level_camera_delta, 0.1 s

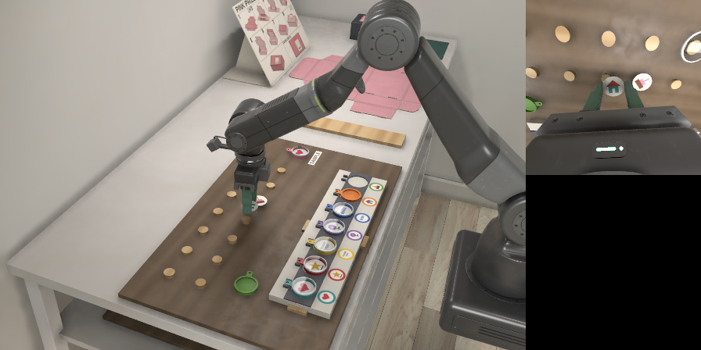R -15 825 1090, 0 100 0, 22 0 98, 40. Base. Camera 886, 1 56 83, 100 -2 0

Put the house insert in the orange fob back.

R543494511500503500495 B500500500
